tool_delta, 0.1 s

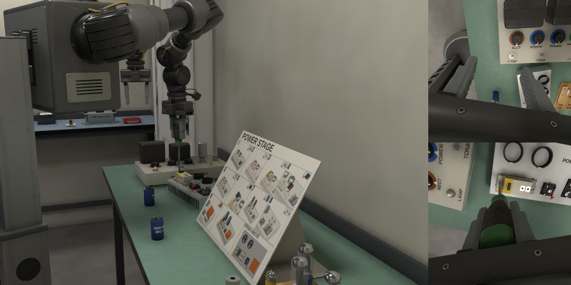R -130 285 1584, 0 100 0, 78 0 -63, 29. L -294 179 1731, 0 100 0, 100 0 8, 60. Base. Camera 490, 0 19 98, 100 1 0

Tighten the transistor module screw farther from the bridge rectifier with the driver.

R499500500500500437471 L500500500 B500500500
